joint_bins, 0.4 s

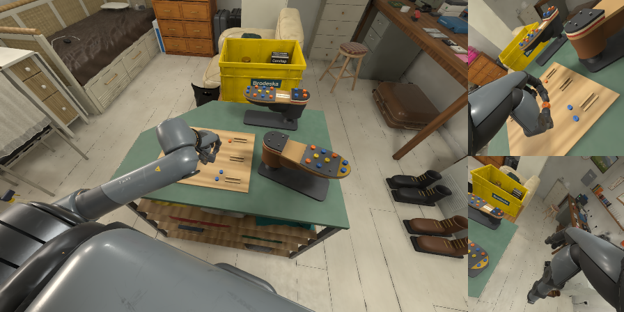R joints 61 91 -13 112 92 -99 38, 505 -335 1282, 0 0 -100, 100 0 0, 96, tips 17 -13 122, 29 106 123, 6 107 125, -18 107 121. L joints -8 53 -19 142 20 -77 46, 442 237 872, 0 1 -100, -100 3 0, 3, tips 17 -31 108, 25 -57 109, 6 -44 68, -13 -41 61. Torso joints 620. Base. Head 21 53. Camera 120 27 1367, 57 22 -79, 36 -93 0

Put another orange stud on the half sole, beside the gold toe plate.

128 128 128 128 128 128 128 255 128 128 128 128 128 128 128 128 128 128 128 128 208 91 64 117 111 71 158 0 128 127 127 128 129 127 128 127 127 128 127 127 128 128 128 128 128 128
